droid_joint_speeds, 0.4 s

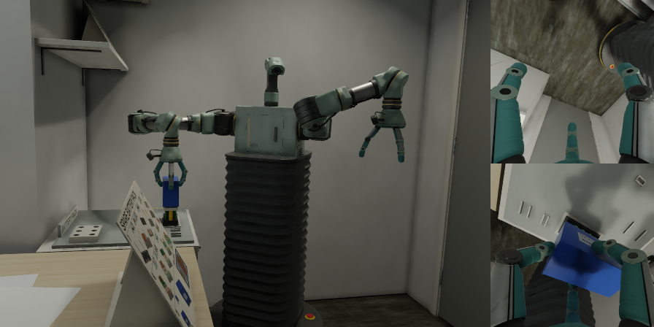R joints 87 60 -84 127 -127 114 -4, 390 -279 171, 0 0 -100, -84 -54 0, 64, tips 0 -38 144, 35 21 144, -35 22 144. L joints 98 1 66 107 18 143 101, 330 501 334, 0 0 -100, 0 -100 0, 142, tips 0 82 147, 71 -41 147, -71 -41 147. Torso joints 328. Base. Camera 1740 537 470, -93 -35 -13, -36 93 3

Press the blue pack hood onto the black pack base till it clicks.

[-0.03, 0.00, -0.01, 0.00, -0.02, -0.03, 0.01, 0.66, 0.000, 0.000, 0.000, 0.000, 0.000, 0.000, 0.000, 0.000, 0.000, 0.00, 0.00, 0.00, 0.00, 0.00, 0.00, 0.00, 0.00, 0.000, 0.000, 0.000, 0.000, 0.000, 0.000, 0.000, 0.000, 0.000, 0.000, 0.000, 0.000, 0.000]
